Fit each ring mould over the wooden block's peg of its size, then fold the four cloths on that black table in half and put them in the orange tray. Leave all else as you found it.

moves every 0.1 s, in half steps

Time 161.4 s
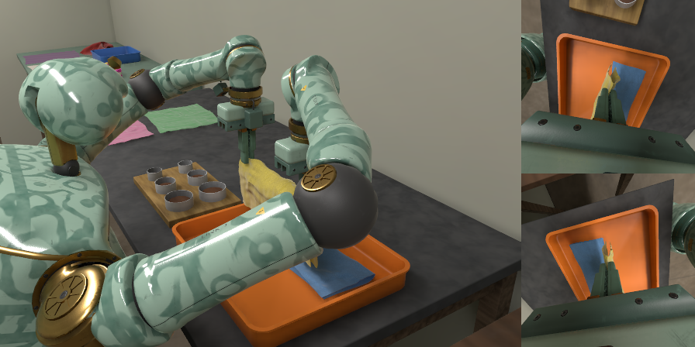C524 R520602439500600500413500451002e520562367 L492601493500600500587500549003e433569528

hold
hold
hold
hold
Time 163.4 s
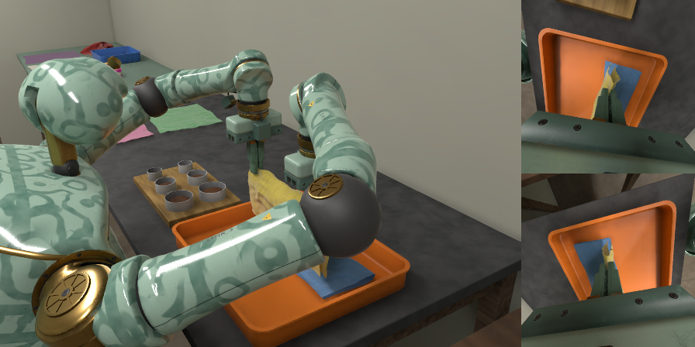C524 R526611442503600501413503450002e522567369 L497609496503600502587497550003e435574529

R516538509505500493500 L516540509503500495500
R510542505505500493500 L510542505505500493500
R496542498505500493500 L496540498503500492500
R485538492505500490500 L485538492505500490500
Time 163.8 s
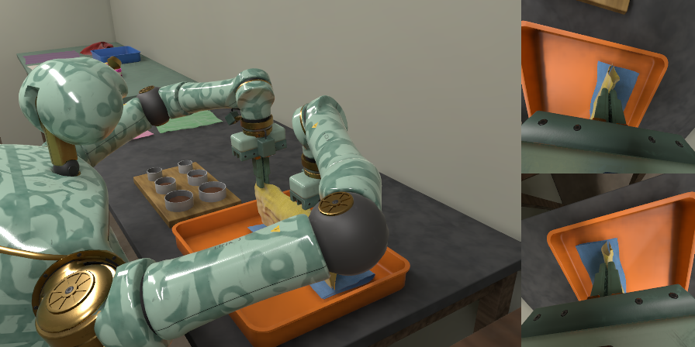C524 R528620443507600505413509451002e524572368 L500619497508600504587491549003e435581531

R477534486505500490500 L475536487505498490500
R474532483505500493500 L471532486505500493500
R471532483505500493500 L470530484505500493500
R471530483503500492500 L470530484505500493500
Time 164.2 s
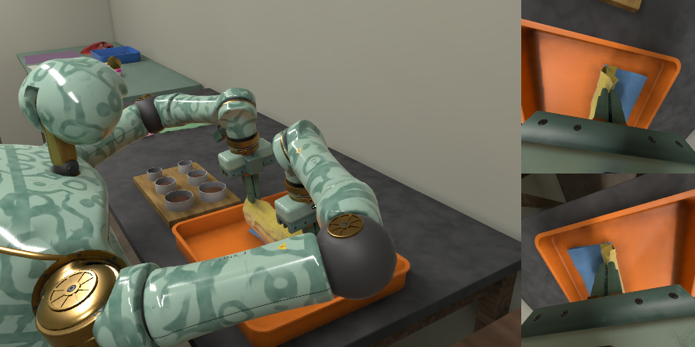C524 R522628440514599508414516451002e525577363 L494626494514599508586484549003e431586535

R471530483503500492500 L468530483505500493500
R471528483505500493500 L468530483503500495500e490528509
R468528483505500493500 L471528483503500492500
R468528483503500495500 L468528483505500493500
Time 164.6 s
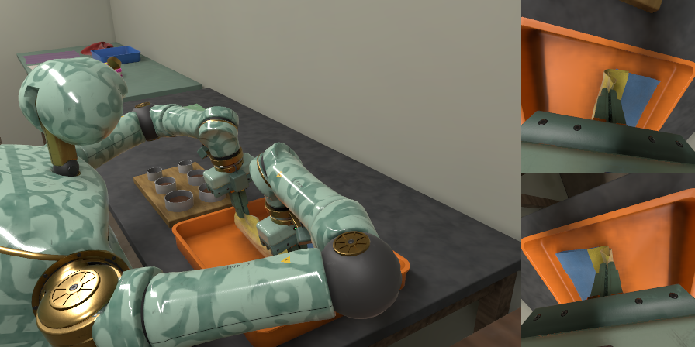C524 R516635436519597511415523452002e526580360 L488633491520597511585477548003e429592537

R468526483503500495500 L466526483505500493500
R470524481503500495500 L468524483503500495500
R470522481503500495500 L470522481503500495500
R471520483503500495500 L473518484
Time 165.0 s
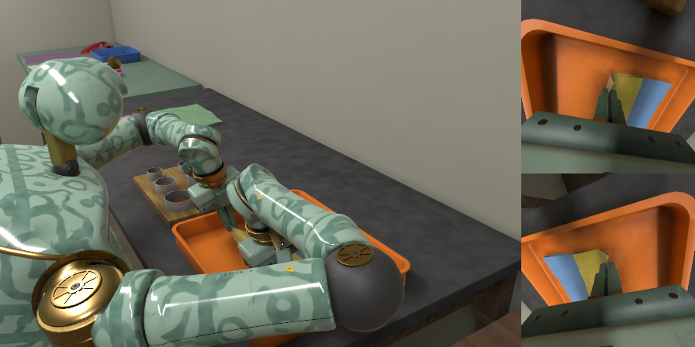C524 R510640433523596514416527452002e526583359 L482638487524596513584473548003e427595538

R473518484503500495500 L473516484503500497500
R474514486502500496500 L474516486502500496500
R477512486502500496500 L475512487502500496500
R478512487 L477510489503500497500
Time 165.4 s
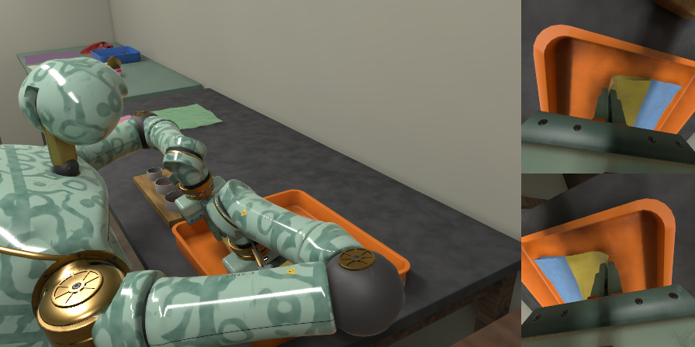C524 R503644429527595516418531453002e526584359 L475643483527595515583469547003e426597539

R482510489501500499500 L482508489503500497500
R484508491500500497500 L484508491
R485506492500500497500 L485508492501500499500
R488504492501500499500 L486506494
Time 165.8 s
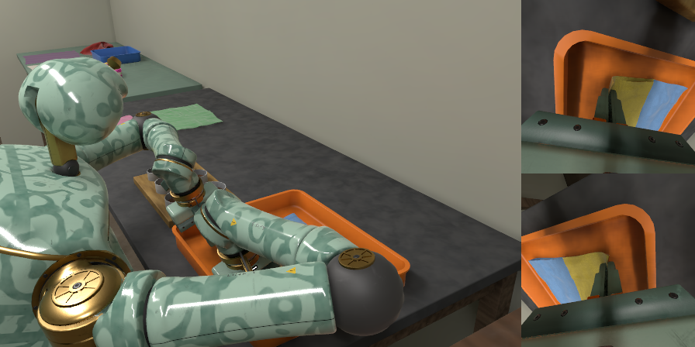C524 R500646427529594516418533453002e527585360 L472645481529594517582467547003e427598538

R492504494501500499500 L489504494500500497500
R493504495 L493502495
hold
hold
